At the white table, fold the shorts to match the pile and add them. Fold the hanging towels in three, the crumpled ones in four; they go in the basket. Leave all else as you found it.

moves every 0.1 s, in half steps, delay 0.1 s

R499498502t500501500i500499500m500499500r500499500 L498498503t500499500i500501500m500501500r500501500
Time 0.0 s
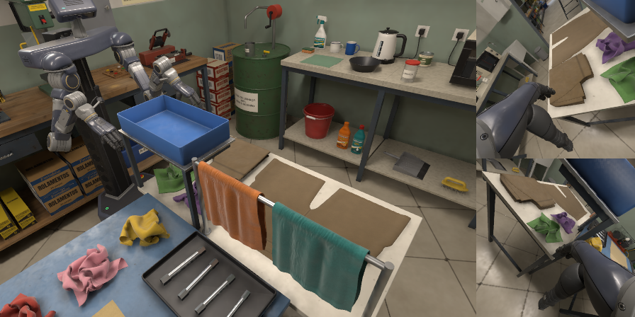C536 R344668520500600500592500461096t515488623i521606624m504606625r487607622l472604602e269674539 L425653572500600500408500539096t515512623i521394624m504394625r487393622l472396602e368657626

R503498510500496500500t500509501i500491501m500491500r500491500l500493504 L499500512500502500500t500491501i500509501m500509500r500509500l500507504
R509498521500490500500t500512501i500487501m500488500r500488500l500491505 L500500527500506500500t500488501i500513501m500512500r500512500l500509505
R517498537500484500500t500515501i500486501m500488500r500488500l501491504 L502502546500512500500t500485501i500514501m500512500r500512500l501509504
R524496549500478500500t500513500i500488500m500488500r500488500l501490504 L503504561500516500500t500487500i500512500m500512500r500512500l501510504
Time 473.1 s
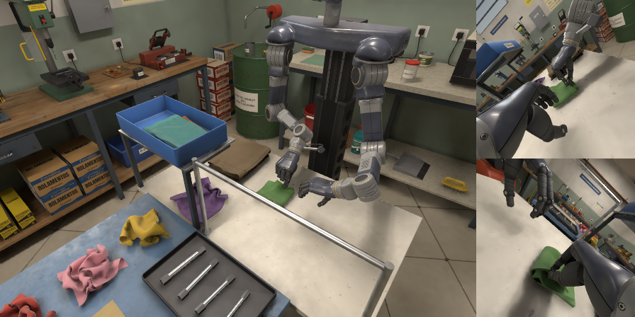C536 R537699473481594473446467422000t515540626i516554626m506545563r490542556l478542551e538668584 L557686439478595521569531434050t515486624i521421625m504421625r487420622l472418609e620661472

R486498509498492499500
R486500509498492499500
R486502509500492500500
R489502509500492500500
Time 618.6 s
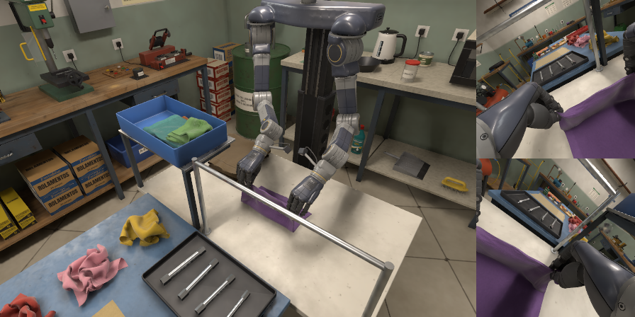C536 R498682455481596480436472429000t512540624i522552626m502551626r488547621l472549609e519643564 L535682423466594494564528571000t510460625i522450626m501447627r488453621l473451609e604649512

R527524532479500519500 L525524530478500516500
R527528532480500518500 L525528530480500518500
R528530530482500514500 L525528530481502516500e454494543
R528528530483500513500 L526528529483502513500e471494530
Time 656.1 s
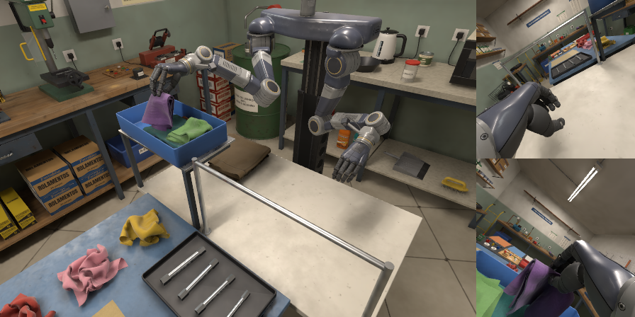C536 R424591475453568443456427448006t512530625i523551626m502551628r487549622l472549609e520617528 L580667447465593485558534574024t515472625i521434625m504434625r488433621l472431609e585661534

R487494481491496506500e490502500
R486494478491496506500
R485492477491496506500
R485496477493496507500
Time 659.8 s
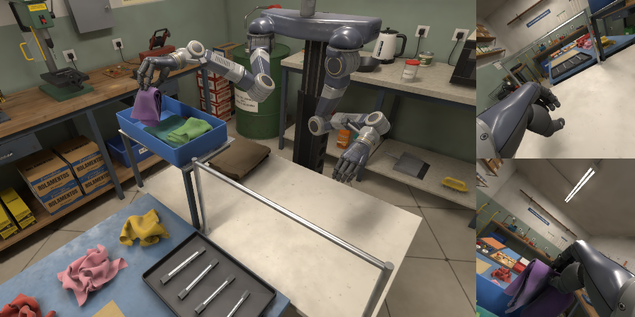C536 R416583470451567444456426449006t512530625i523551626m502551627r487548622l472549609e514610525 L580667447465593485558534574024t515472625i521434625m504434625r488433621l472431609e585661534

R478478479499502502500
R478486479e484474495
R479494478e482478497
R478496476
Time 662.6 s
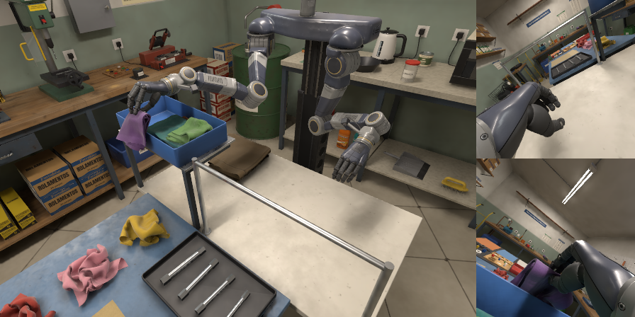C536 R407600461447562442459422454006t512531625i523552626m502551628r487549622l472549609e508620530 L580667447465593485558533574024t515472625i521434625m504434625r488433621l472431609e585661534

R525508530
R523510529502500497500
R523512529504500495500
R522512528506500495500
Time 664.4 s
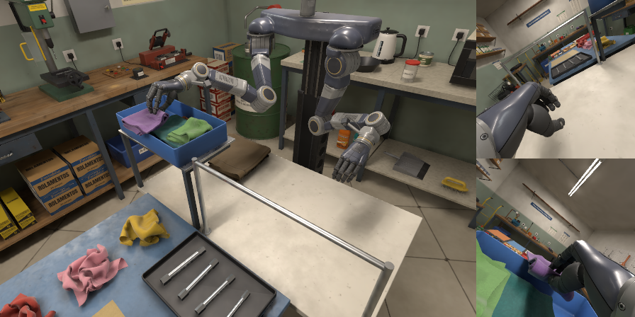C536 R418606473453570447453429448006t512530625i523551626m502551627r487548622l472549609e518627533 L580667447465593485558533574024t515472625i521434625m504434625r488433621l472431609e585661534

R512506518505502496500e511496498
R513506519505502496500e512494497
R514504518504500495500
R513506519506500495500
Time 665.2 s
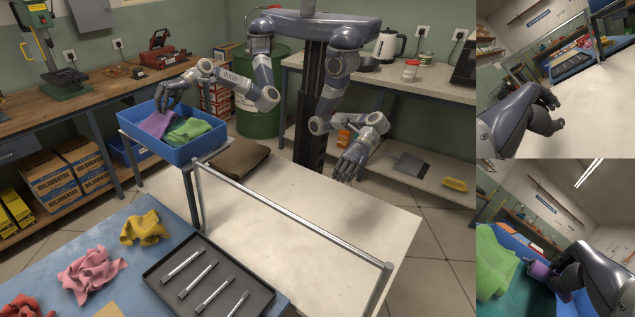C536 R424610480457577453448437442006t512530625i523551626m502551627r487548622l472549609e522626533 L580667447465593485558533574024t515472625i521434625m504434625r488433621l472431609e585661534

R514504518507500493500
R514504518509500491500
R513504517509500491500
R512506518509500491500
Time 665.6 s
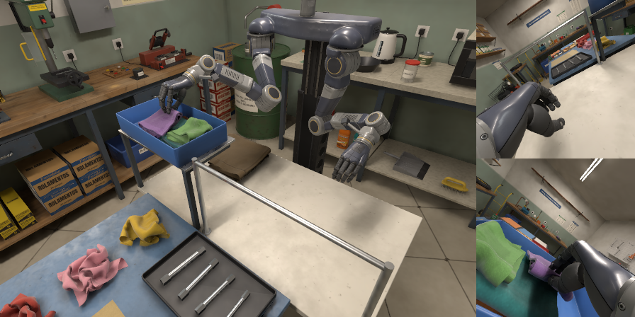C536 R427611484462582458445443439006t512529625i522550626m502550627r487548622l472549609e523626532 L580667447465593485558533574024t515472625i521434625m504434625r488433621l472431609e585661534

R513506517509500491500
R511504515509500491500
R508502513507500493500
R506502509506500495500
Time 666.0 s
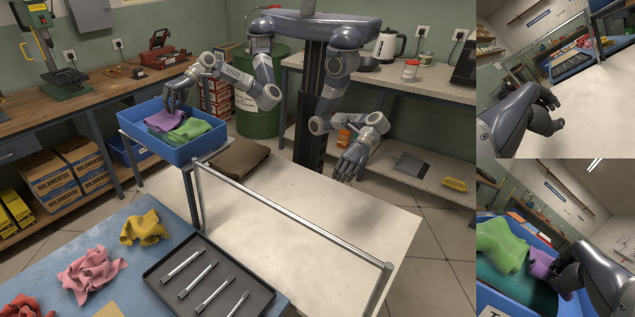C536 R430613487467587463442451435006t512529625i522550626m502550627r487548622l472549609e523624532 L580667447465593485558533574024t515472625i521434625m504434625r488433621l472431609e585661534

R505502506e504490495
hold
hold
R499498504
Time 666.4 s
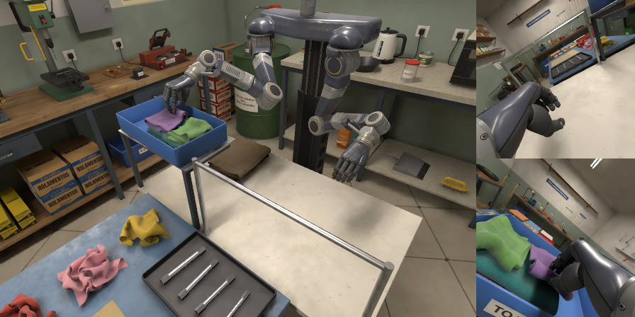C536 R431613487469588465441453434006t512529625i522550626m502550627r487548622l472549609e524622531 L580667447465593485558533574024t515472625i521434625m504434625r488433621l472431609e585661534

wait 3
R495498496499500502500
R491498491495500504500
R488496486491502506500
R484494481489500509500
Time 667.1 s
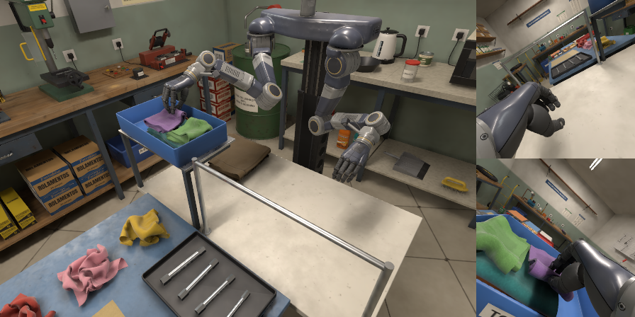C536 R429613486467587464442451435006t512529625i522550626m502550627r487548622l472549609e523623531 L580667447465593485558534574024t515472625i521434625m504434625r488433621l472431609e585661534

R484488481490500510500
R485482484489500512500
R487474483487500511500
R488470486487500511500
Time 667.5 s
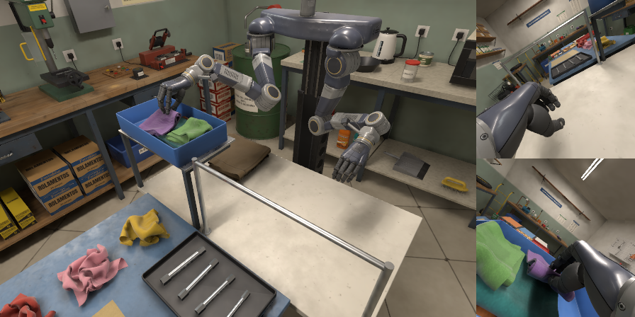C536 R426611481461581457446442439006t512529625i522550626m502551627r487548622l472549609e522625532 L580667447465593485558533574024t515472625i521434625m504434625r488433621l472431609e585661534

R488466486489500509500
R489468485490500507500
R491466486491500506500
R492466487493500507500e494484491
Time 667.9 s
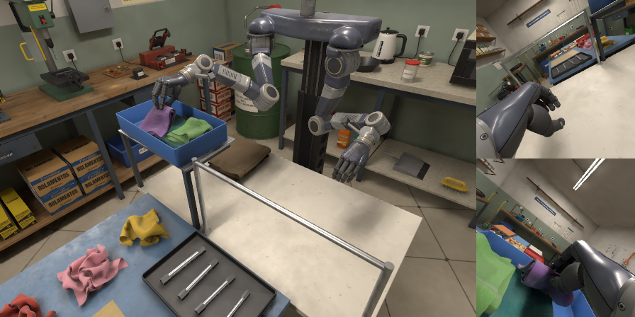C536 R423604477456575451450434444006t512530625i523551626m502551627r487548622l472549609e520624531 L580667447465593485558534574024t515472625i521434625m504434625r488433621l472431609e585661534

R491466489493502507500
R492466487494502505500
R494466488494500505500
R494464488494500505500
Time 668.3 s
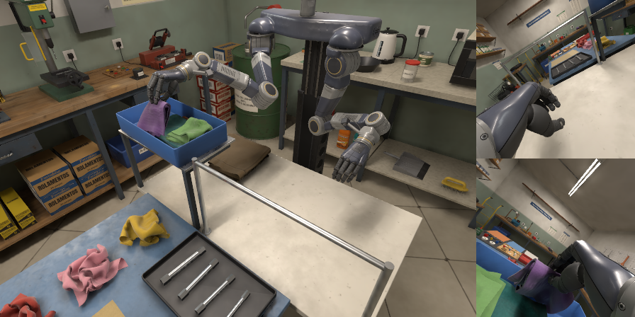C536 R420597473452571448453429447006t512530625i523551626m502551627r487548622l472549609e518620529 L580667447465593485558534574024t515472625i521434625m504434625r488433621l472431609e585661534

R492466487495500504500
R492468487495500504500
R492470484
R491470481
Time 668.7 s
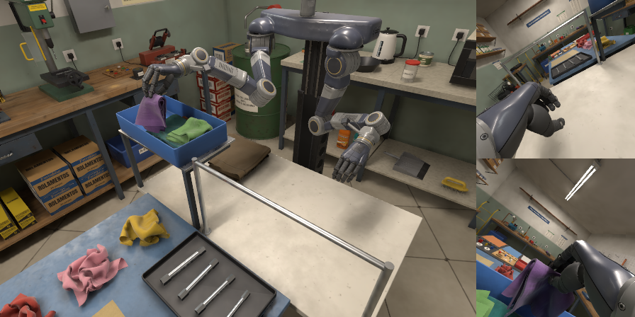C536 R418589470450567445455426450006t512530625i523551626m502551628r487548622l472549609e516617528 L580667447465593485558534574024t515472625i521434625m504434625r488433621l472431609e585661534

R491470481
R491472479e488466489
R488474476
R489474475
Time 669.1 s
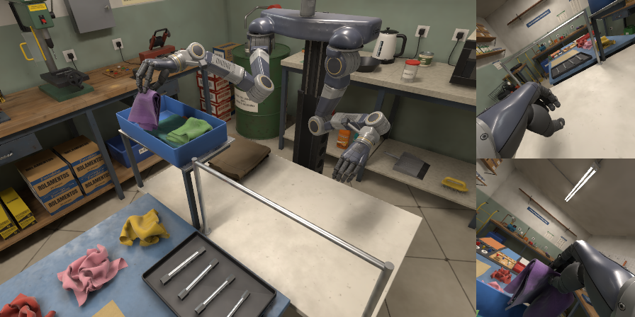C536 R416583465450567445455426450006t512530625i523551626m502551628r487548622l472549609e513610526 L580667447465593485558534574024t515472625i521434625m504434625r488433621l472431609e585661534

R489478475
R487484473
R487492471
R485498469498500503500
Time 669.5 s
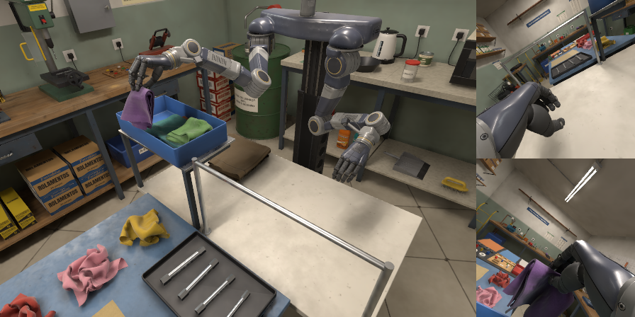C536 R413579458450567445455426450006t512530625i523551626m502551628r487548622l472549609e510605524 L580667447465593485558534574024t515472625i521434625m504434625r488433621l472431609e585661534

R485500469495500504500
R486500468
R485500469496500502500
R486504472
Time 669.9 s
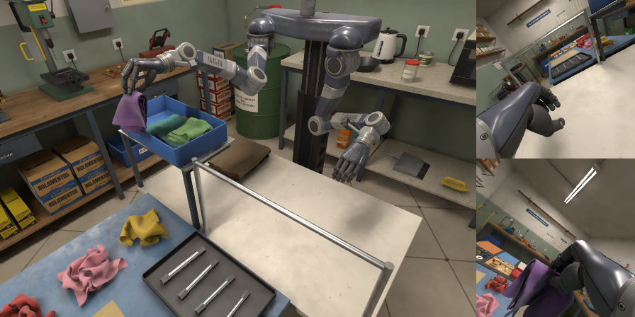C536 R410579450450566444456425451006t512530625i523551626m502551628r487548622l472549609e506602524 L580667447465593485558533574024t515472625i521434625m504434625r488433621l472431609e585661534

R486510478
R490518480
R489528485
R492534487499500502500e492508504
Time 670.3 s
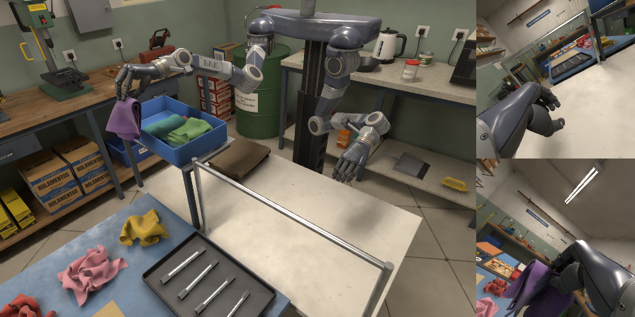C536 R407582444449565443457424452006t512530625i523551626m502551628r487549622l472549609e502601525 L580667447465593485558534574024t515472625i521434625m504434625r488433621l472431609e585661534

R496536492e498512503
R500534500
R504532505
R507528507
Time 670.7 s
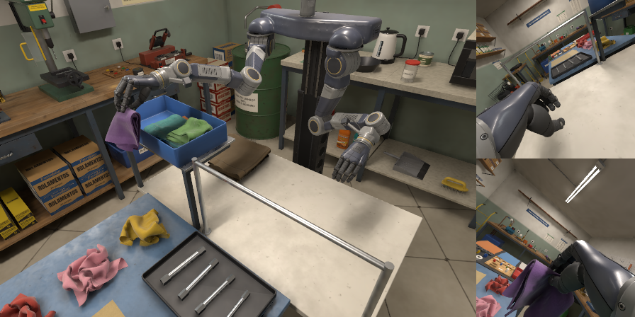C536 R405590442449565443457424452006t512530625i523551626m502551628r487549622l472549609e501604526 L580667447465593485558533574024t515472625i521434625m504434625r488433621l472431609e585661534

R509524509
R506516509
R504508505
hold
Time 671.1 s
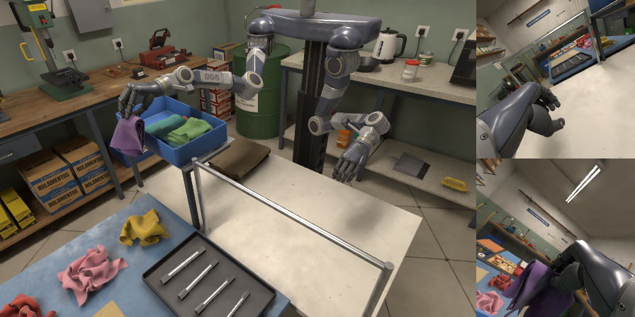C536 R407595443449564443457423452006t512530625i523551626m502551628r487549622l472549609e503608527 L580667447465593485558533574024t515472625i521434625m504434625r488433621l472431609e585661534

hold
R501498506
hold
hold
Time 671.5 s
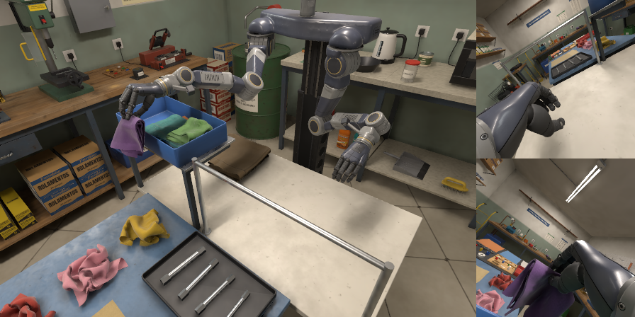C536 R407596443449564443457423452006t512530625i523551626m502551628r487549622l472549609e503609527 L580667447465593485558533574024t515472625i521434625m504434625r488433621l472431609e585661534

hold
hold
hold
hold
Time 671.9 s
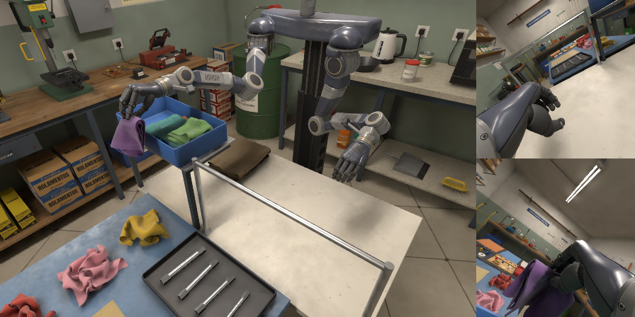C536 R407596443449564443457424452006t512530625i523551626m502551628r487549622l472549609e503609527 L580667447465593485558533574024t515472625i521434625m504434625r488433621l472431609e585661534

R504498508
R508500513
R513500517
R515500521
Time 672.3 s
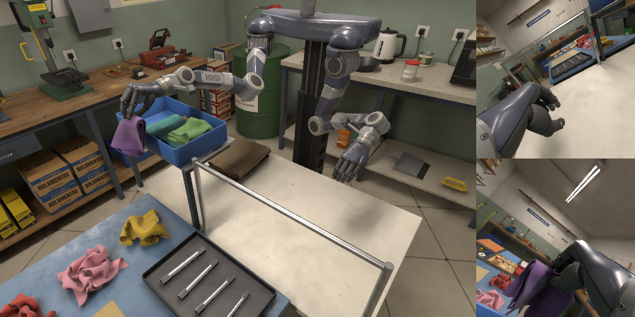C536 R407596444449564443457424452006t512530625i523551626m502551628r487549622l472549609e504610527 L580667447465593485558533574024t515472625i521434625m504434625r488433621l472431609e585661534

R515500523
R514502525
R511502525
R508504526
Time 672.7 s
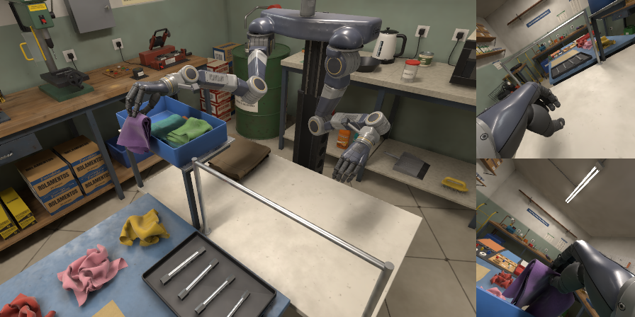C536 R410596448449564443457423452006t512530625i523551626m502551628r487549622l472549609e507614528 L580667447465593485558533574024t515472625i521434625m504434625r488433621l472431609e585661534

R503502530
R499504532
R499504532
R499504532
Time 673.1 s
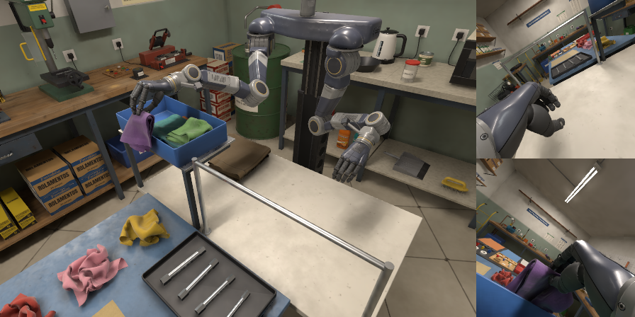C536 R412597454449564443457423452006t512530625i523551626m502551628r487549622l472549609e509618529 L580667447465593485558533574024t515472625i521434625m504434625r488433621l472431609e585661534

R500504530
R500506530e505508504
R500504530501500498500e505506504
R503506530
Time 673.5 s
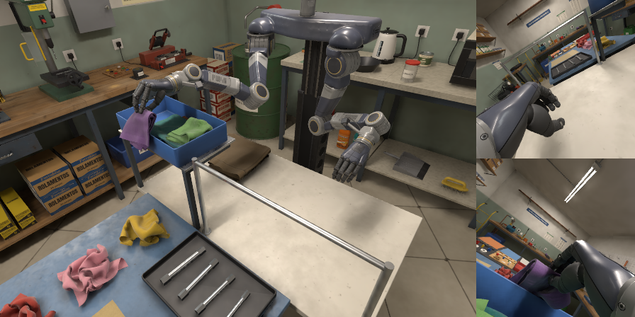C536 R411599460449564443457423452006t512530625i523551626m502551628r487549622l472549609e510621531 L580667447465593485558533574024t515472625i521434625m504434625r488433621l472431609e585661534

R504506528
R506506526501500498500
R508508526
R511508525502500497500
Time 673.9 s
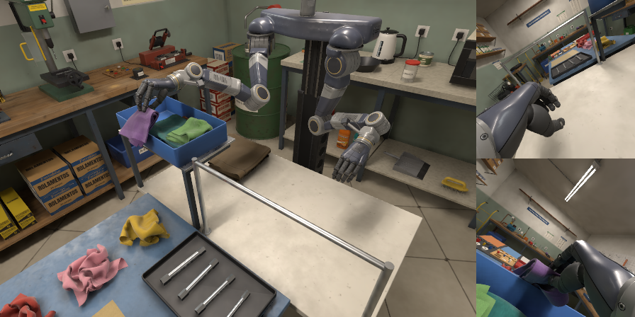C536 R412600465450566444456425451006t512530625i523551626m502551628r487548622l472549609e511624532 L580667447465593485558533574024t515472625i521434625m504434625r488433621l472431609e585661534

R514508525502500497500
R516508526502502497500
R517508525504502498500
R516504522505500496500
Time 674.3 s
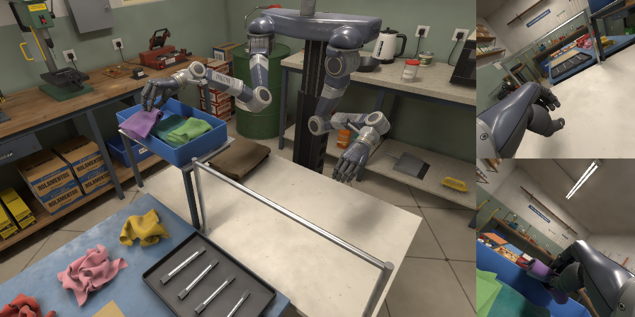C536 R415603470451568445455426450006t512530625i523551626m502551628r487548622l472549609e513627534 L580667447465593485558533574024t515472625i521434625m504434625r488433621l472431609e585661534

R515506521504500495500
R513506519504500495500
R513504517
R509500511502500497500e508496496
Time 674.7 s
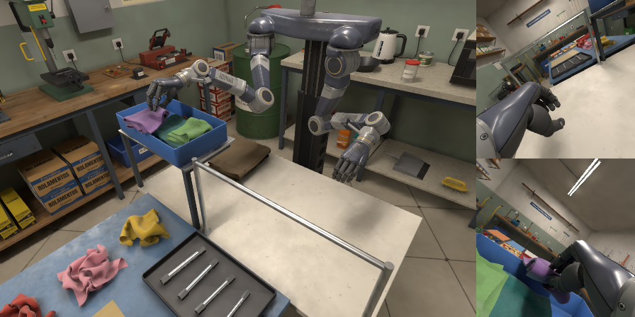C536 R419604475453571448452429448006t512530625i523551626m502551627r487548622l472549609e515629534 L580667447465593485558533574024t515472625i521434625m504434625r488433621l472431609e585661534

R504500508e504494495
R502498504e501496498
Re500498500
hold
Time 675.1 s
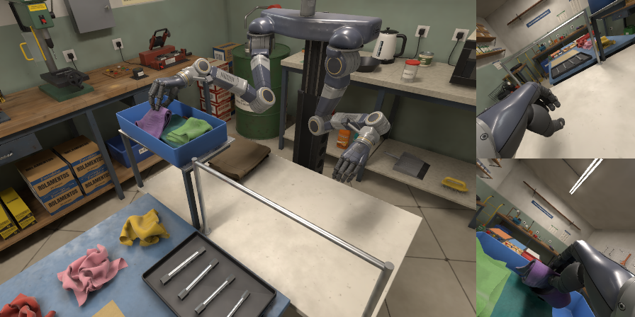C536 R420605476454572448451431447006t512530625i523551626m502551627r487548622l472549609e516628534 L580667447465593485558534574024t515472625i521434625m504434625r488433621l472431609e585661534

hold
hold
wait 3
R500490503499500502500
R499482502
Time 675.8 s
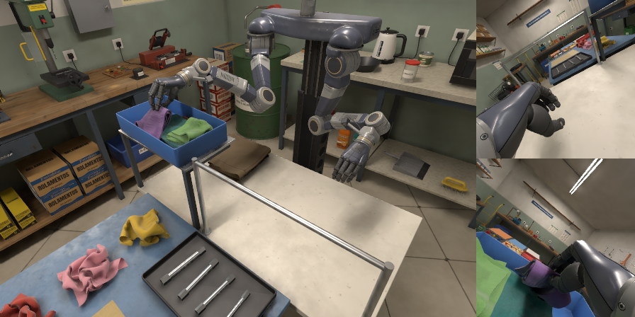C536 R420605476454572448452431447006t512530625i523551626m502551627r487548622l472549609e516628534 L580667447465593485558533574024t515472625i521434625m504434625r488433621l472431609e585660534

R496474499498500503500
R495470496
R494466495496498502500
R492464494496498502500
